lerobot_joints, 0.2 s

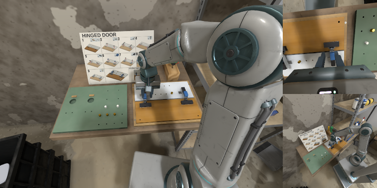R joints -7 14 25 118 -8 50 23, 419 199 68, 0 0 -100, -23 97 0, 30. Torso joints 444. Base. Camera -1 162 587, 63 10 -77, 16 -99 0
{"j1.pos": -7.2, "j2.pos": 14.1, "j3.pos": 24.7, "j4.pos": 118.0, "j5.pos": -7.7, "j6.pos": 49.7, "j7.pos": 23.1, "grip.pos": 28, "t1.pos": 444.3, "forward.pos": 0.0, "left.pos": 0.0, "turn_left.pos": 0.0}

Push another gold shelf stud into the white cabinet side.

{"j1.pos": -13.5, "j2.pos": 14.3, "j3.pos": 26.7, "j4.pos": 118.0, "j5.pos": -8.0, "j6.pos": 49.7, "j7.pos": 31.5, "grip.pos": 28, "t1.pos": 444.3, "forward.pos": 0.0, "left.pos": 0.0, "turn_left.pos": 0.0}
